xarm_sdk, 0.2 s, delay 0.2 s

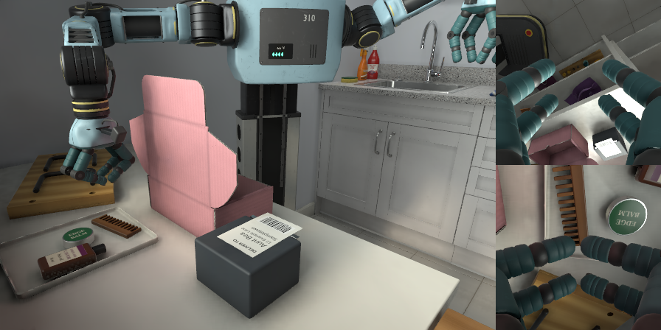R 389 -486 95, 0 0 -100, 62 -79 0, 3, tips 19 -10 109, 19 9 109, -19 9 109, -19 -10 109. L 468 249 331, 0 0 -100, 100 -1 0, 39, tips 19 28 131, 19 -28 131, -19 -28 131, -19 28 131. Base. Camera 1041 -363 348, -92 23 -33, 24 97 0
right.set_servo_cartesian([389.1, -486.4, 95.5, 179.9, -0.1, 38.1])
right.set_gripper_position(23)
right.move_thumb(18.6, -9.8, 109.3)
right.move_index(18.6, 9.5, 109.2)
right.move_middle(-18.6, 9.4, 109.2)
right.move_ring(-18.6, -9.5, 108.9)
left.set_servo_cartesian([467.7, 248.9, 330.9, 179.8, 0.0, 89.7])
left.set_gripper_position(299)
left.move_thumb(18.6, 27.9, 131.4)
left.move_index(18.6, -27.6, 131.4)
left.move_middle(-18.6, -27.6, 131.4)
left.move_ring(-18.6, 27.6, 131.3)
base.move(0.0, 0.0, 0.0)

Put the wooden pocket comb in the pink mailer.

right.set_servo_cartesian([386.9, -485.6, 65.7, 180.1, 0.1, 40.1])
right.set_gripper_position(294)
right.move_thumb(18.6, -27.9, 112.1)
right.move_index(18.6, 27.2, 111.9)
right.move_middle(-18.6, 27.3, 112.0)
right.move_ring(-18.6, -27.4, 111.7)
left.set_servo_cartesian([467.9, 248.9, 330.7, 179.8, 0.1, 89.6])
left.set_gripper_position(301)
left.move_thumb(18.6, 28.0, 130.8)
left.move_index(18.6, -27.9, 131.4)
left.move_middle(-18.6, -27.9, 131.4)
left.move_ring(-18.6, 28.0, 131.4)
